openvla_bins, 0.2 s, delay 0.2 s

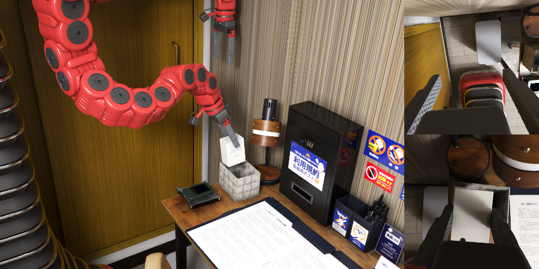R 98 21 1318, 42 73 54, 44 36 -83, 45. L 77 -282 1465, -1 89 46, 50 40 -77, 80. Camera 810, 1 -89 -46

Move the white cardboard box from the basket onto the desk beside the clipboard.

140 146 97 127 127 132 136 128 128 128 128 128 128 255
